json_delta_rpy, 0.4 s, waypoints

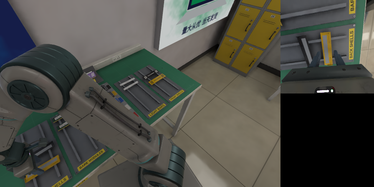R 311 427 45, 0 0 -100, -98 -17 0, 44. Base. Camera -7 116 673, 59 -29 -76, -44 -90 0

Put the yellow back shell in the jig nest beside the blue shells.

{"arm": {"position": {"x": 0.3, "y": -0.4, "z": -22.4}, "rotation": {"roll": 0.0, "pitch": 0.0, "yaw": 0.1}}}
